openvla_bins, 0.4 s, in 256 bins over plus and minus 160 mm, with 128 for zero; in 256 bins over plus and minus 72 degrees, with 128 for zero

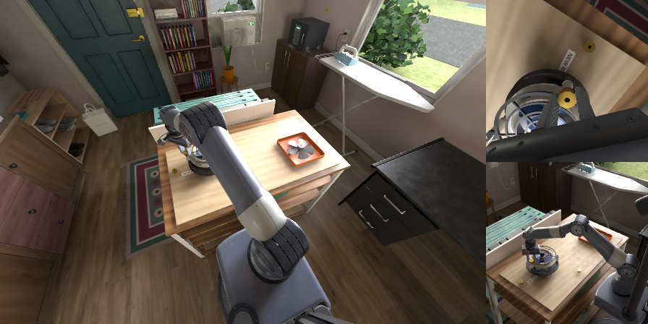R -299 -52 844, 0 62 78, -92 -30 23, 29. Base. Head -22 52. Camera 796, 0 -62 -79

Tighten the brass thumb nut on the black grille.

128 128 128 128 180 194 49 128 128 128 128 128
